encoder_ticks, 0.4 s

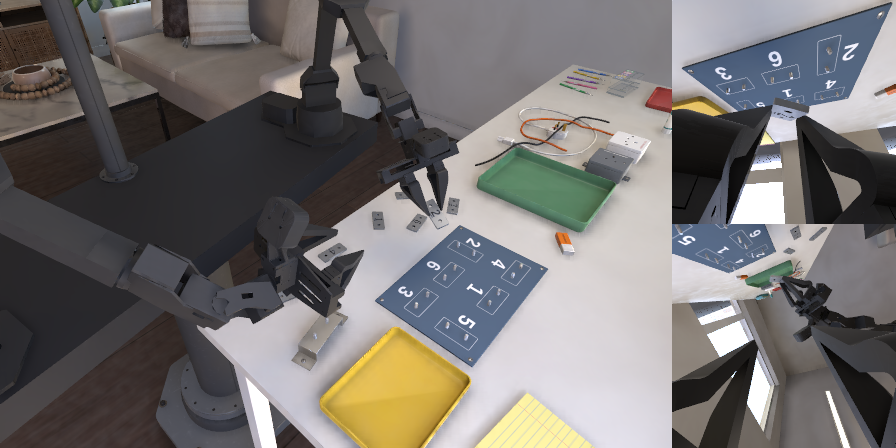R joints 28 28 96 108 53 -123, 490 -63 205, 21 97 -13, -97 22 8, 52. L joints 35 20 95 -21 32 11, 527 187 128, 57 -17 -81, 56 80 23, 24. Camera 731 -447 613, -43 64 -63, 83 56 1
2370,2362,3143,3278,2648,652,52,2449,2277,3131,1809,2407,2169,24

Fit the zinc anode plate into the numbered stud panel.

2370,2361,3144,3279,2647,650,52,2467,2288,3200,1412,2370,2663,14
